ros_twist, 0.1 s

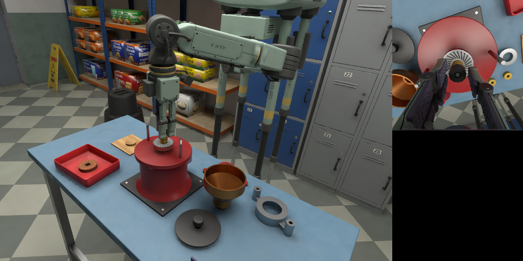R 760 97 198, 1 0 -100, -32 -95 0, 32. Camera 1177 531 512, -70 -54 -47, -63 78 5

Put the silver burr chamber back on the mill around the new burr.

twist: {linear: {x: -0.001, y: -0.002, z: 0.026}, angular: {x: 0.00, y: -0.02, z: 0.02}}
gripper: {position: 0.034}
